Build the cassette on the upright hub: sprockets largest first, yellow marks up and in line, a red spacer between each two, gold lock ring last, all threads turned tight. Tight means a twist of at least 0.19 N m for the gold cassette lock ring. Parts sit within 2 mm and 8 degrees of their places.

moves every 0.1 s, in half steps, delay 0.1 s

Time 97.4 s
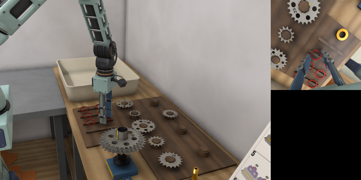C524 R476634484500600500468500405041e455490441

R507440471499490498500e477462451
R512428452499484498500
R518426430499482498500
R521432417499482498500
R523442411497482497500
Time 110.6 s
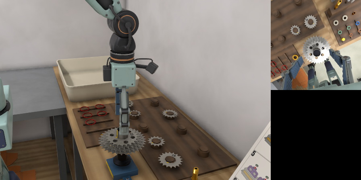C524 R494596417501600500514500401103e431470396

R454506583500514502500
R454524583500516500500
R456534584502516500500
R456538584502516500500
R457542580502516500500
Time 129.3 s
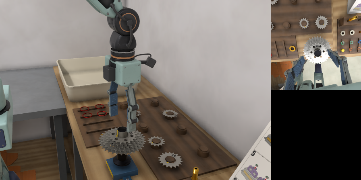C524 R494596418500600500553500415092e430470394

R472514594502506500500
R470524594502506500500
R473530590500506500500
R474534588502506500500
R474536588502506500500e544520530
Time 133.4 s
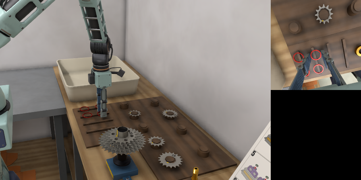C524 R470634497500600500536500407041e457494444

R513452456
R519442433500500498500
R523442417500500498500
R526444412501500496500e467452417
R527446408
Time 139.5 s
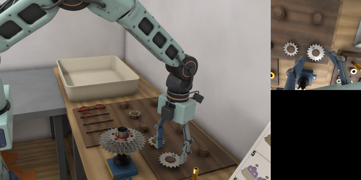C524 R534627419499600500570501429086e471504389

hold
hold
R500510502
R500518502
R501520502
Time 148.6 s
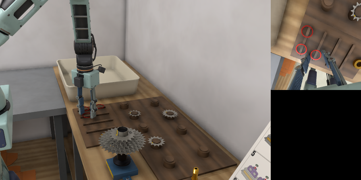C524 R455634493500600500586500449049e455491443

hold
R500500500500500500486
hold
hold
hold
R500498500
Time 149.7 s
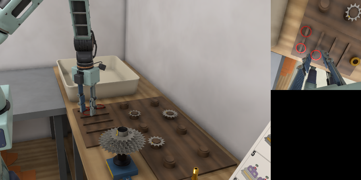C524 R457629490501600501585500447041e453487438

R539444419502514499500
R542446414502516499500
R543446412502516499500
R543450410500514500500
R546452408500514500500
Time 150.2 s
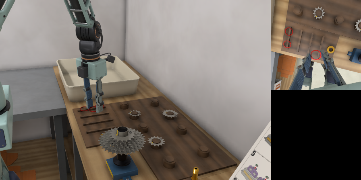C524 R468613468503600504577500436041e442474415

R545456410500514498500
R546456408501516496500e446480453
R546458407501516496500e450484461
R546462407502514499500
R548466407502514499500
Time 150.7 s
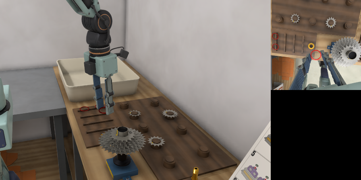C524 R481600443506600505567500426041e427468401

R549474405500516498500
R546490408501516496500
R540506417501512496500
R528518445499510498500
R512526476499506498500
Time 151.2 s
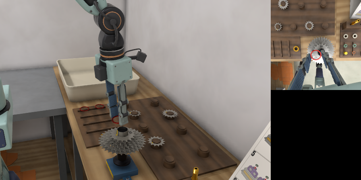C524 R493596418509599507557501418041e424468392

R503518495
hold
hold
hold
R501504502
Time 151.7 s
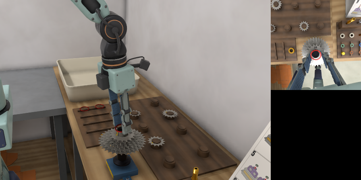C524 R495599414510599506554500416041e426469391

R501508502500502500500
hold
R500502502
R501500502
R504502501
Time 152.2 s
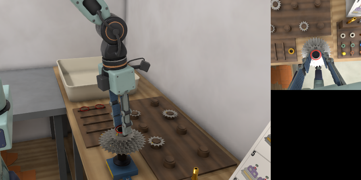C524 R495600415510599506554500416041e427470390

R504504501499500504500
R502506500497500505500
R501510502494500509500
R502514500493500511500
R502512500493500511500
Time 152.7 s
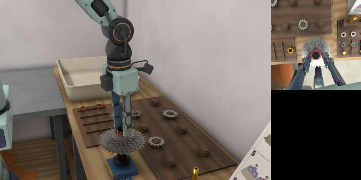C524 R496602415505600503554500416041e431471390

R500508500494500507500
R500504500495500503500
hold
hold
hold
R500500500502500500537
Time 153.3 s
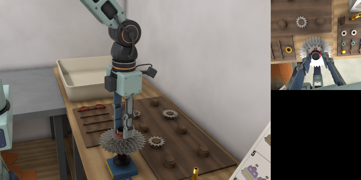C524 R496604415500600499554499416041e436473391

hold
hold
hold
hold
hold
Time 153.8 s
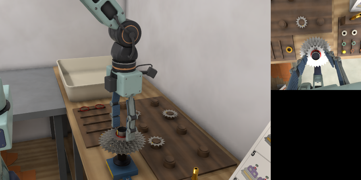C524 R496604415500600500554500416077e436474390

R500494500
R500484500
R506472510500502500500
R515462529500506500500
R532468553500512500500e517506513
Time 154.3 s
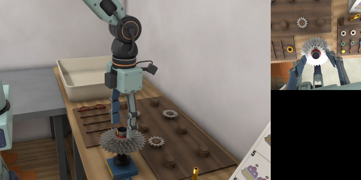C524 R496601415500600500554500416078e434472391

R543492573500514500500
R549512583500516500500
R551520585500516500500
R551524585500516500500
R551526583500516498500
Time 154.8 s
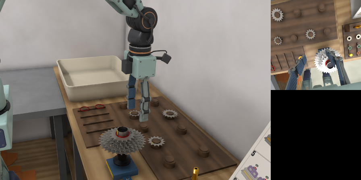C524 R506598433499600500543500410078e447478397

R551528585500516498500
R549530583500516498500
R549532583502516499500
R548532580502516499500e550554548
R549534583500518498500e546560553
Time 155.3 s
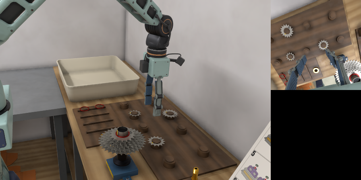C524 R522607458499600499527500404078e464491411

R550536581501516496500
R550538581503516497500
R548538580502516499500
R550542581500516498500
R548546578500516498500
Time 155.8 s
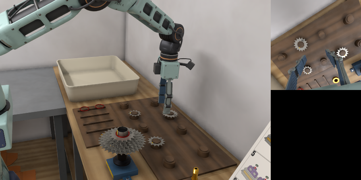C524 R535617481499600500511500401078e475511428

R539544566500514498500
R527536542501510496500
R515522520503506497500
R507510506
R502502500
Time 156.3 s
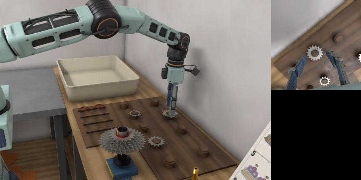C524 R543627496499600500500500400078e479530443

hold
hold
R500510502
R499520504
R499524504500498500500
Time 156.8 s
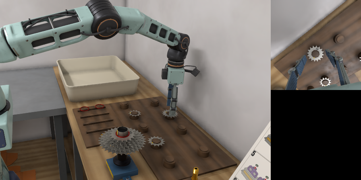C524 R544628496500600500500500400078e479530443

R502518500
R500508498
R500502500
R500500500
hold
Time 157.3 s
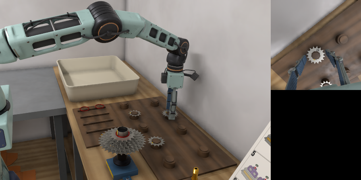C524 R544632496500600500500500400078e479533444

R500500500500500500484
hold
hold
hold
hold
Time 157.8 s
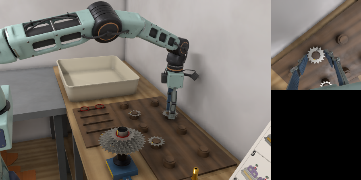C524 R543632496500600500500500400067e479533444

hold
R500498500500500500493
R500490498500500500504
R496478493499498498500
R484460473499488498500
R470448449500480498500e493414438
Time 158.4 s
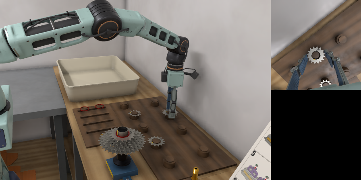C524 R543630496500600500501500400067e479530443

R460446430500476498500
R454448422500474498500
R452452422500474500500
R452454420500472500500
R451456417500472500500
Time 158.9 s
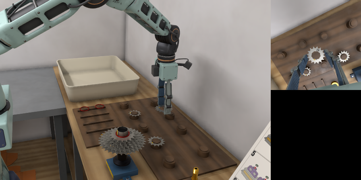C524 R532616477504600501523500403067e473504424

R449456417500474500500
R451460417500474500500e450444428
R451462417500472500500
R451464415502472499500
R451466417502474499500
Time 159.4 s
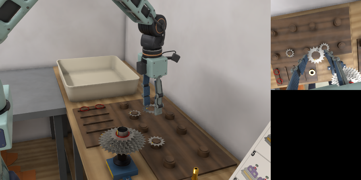C524 R519604454506600503548500412067e458486404

R449468415500472500500
R450470413500472500500
R448476411502472500500
R448482411502474500500e429478453
R451498417502474500500
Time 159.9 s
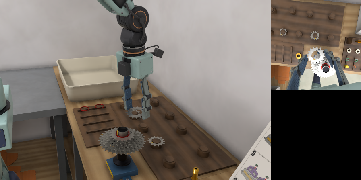C524 R504596430507599507570500428067e437474390

R457512427502476500500
R473522450502482500500
R489524477500490500500
R499516496
hold
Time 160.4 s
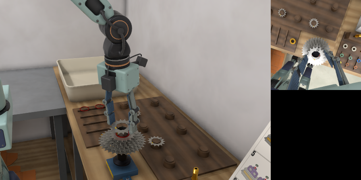C524 R495599414507599510582501442067e428473382

R498500500500500500500
hold
hold
R501504502
R503508505
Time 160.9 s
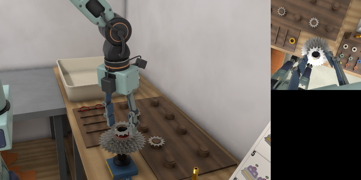C524 R495600414507599510582500443067e428473381

R503508503
R503502503
R503500503
R503500505
R503502503497500503500
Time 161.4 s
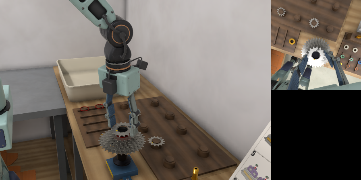C524 R496601415506599510582500443067e430474381

R503506503493500504500
R503510503491500504500
R502512500491500504500
R502510500492500506500
R500508500493500504500
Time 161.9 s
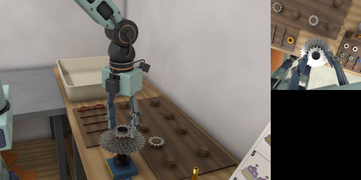C524 R496603415502600503582500443067e435475384

hold
R500500500498500500500
hold
hold
R500500500500500500510
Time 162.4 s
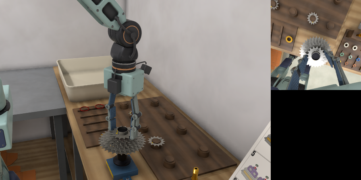C524 R496604415500600500582500443067e437476385

R500500500500500500509
hold
hold
R500498500
R500490500
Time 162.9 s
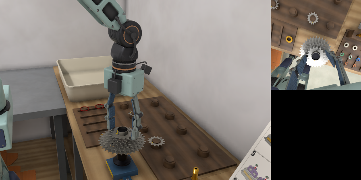C524 R496604415500600500582500443076e437476385

R497478503
R486464523500504500500
R475460549500510500500
R462480575500514500500
R454502592500516502500e498490539
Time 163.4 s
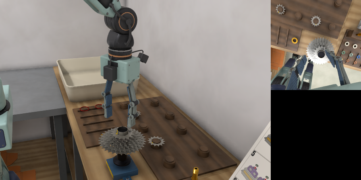C524 R492596422500600500579500439076e432472390

R452516599501516502500e511496538
R452520599502516500500e517500539
R450524599500518500500
R453526597502518500500
R453530595502516500500
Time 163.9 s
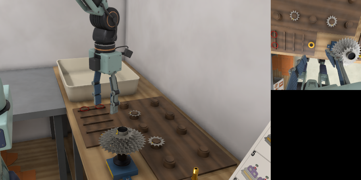C524 R480601447500600499569500428076e434471402

R454530593502516499500
R454532593502516499500
R454534593502518500500
R456536594502518500500e535528567
R456536594502516500500
